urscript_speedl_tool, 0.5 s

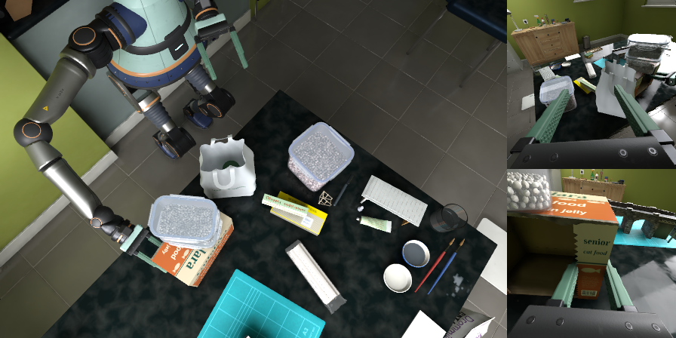R -233 1020 91, 80 34 -50, -53 0 -85, 37. L -55 752 567, 39 37 -84, -91 0 -42, 80. Camera 1841, 1 94 35, 100 -1 0

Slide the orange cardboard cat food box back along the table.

speedl(in_tool([0.012, 0.009, 0.040, 0.04, 0.00, -0.01]), a=5) # right
rq_move(251) # right
speedl(in_tool([0.000, 0.000, 0.000, 0.00, 0.00, 0.00]), a=5) # left
rq_move(0) # left
